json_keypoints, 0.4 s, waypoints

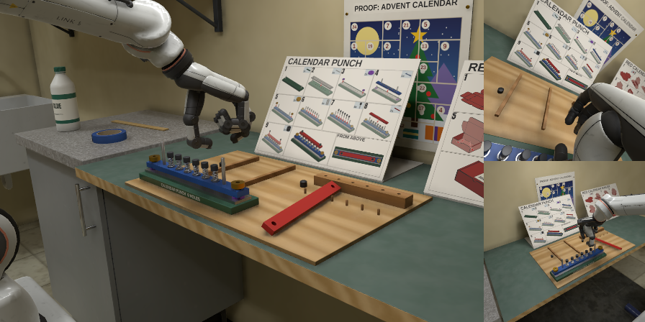R 563 16 976, 6 0 -100, 96 -29 5, 24, tips 24 35 154, 24 98 156, 9 62 105, -14 57 94, -30 56 85. Base. Camera -57 -750 1229, 63 72 -28, 74 -67 -5
{"arm": {"points": [556.5, 15.3, 1096.1, 542.2, 21.9, 975.2, 584.1, 9.4, 977.5], "thumb": [23.5, 34.8, 154.2], "index": [23.8, 98.1, 156.2], "middle": [8.7, 61.6, 105.4], "ring": [-14.0, 57.1, 93.8], "little": [-30.1, 55.5, 84.5]}, "base": [0.0, 0.0, 0.000]}

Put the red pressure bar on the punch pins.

{"arm": {"points": [574.0, -59.2, 1092.9, 561.4, -47.2, 972.1, 594.3, -76.2, 973.8], "thumb": [23.5, 34.6, 154.2], "index": [23.8, 98.1, 156.1], "middle": [8.3, 61.6, 104.8], "ring": [-14.0, 57.1, 93.9], "little": [-30.4, 56.2, 84.0]}, "base": [-0.1, 0.0, 0.000]}
